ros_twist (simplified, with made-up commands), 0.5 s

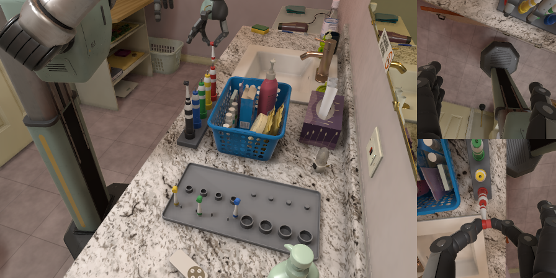R 488 132 262, -6 1 -100, -96 27 6, 6, tips 0 -13 144, 23 81 144, 0 12 146, -23 86 142. L 301 207 345, 0 0 -100, 0 -100 0, 126, tips 0 76 145, 23 -74 147, 0 -74 147, -23 -74 147. Base. Camera 539 -893 670, -5 76 -64, 100 6 0

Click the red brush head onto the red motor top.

right_twist: {linear: {x: 0.002, y: 0.001, z: -0.022}, angular: {x: 0.02, y: 0.07, z: 0.00}}
right_gripper: {position: 0.000}
right_thumb: {thumb_x: 0.000, thumb_y: 0.000, thumb_z: 0.000}
right_index: {index_x: 0.000, index_y: 0.000, index_z: 0.000}
right_middle: {middle_x: 0.000, middle_y: 0.000, middle_z: 0.000}
right_ring: {ring_x: 0.000, ring_y: 0.000, ring_z: 0.000}
left_twist: {linear: {x: 0.000, y: 0.000, z: 0.000}, angular: {x: 0.00, y: 0.00, z: 0.00}}
left_gripper: {position: 0.126}
left_thumb: {thumb_x: 0.000, thumb_y: 0.000, thumb_z: 0.000}
left_index: {index_x: 0.000, index_y: 0.000, index_z: 0.000}
left_middle: {middle_x: 0.000, middle_y: 0.000, middle_z: 0.000}
left_ring: {ring_x: 0.000, ring_y: 0.000, ring_z: 0.000}
cmd_vel: {linear: {x: 0.000, y: 0.000}, angular: {z: 0.000}}
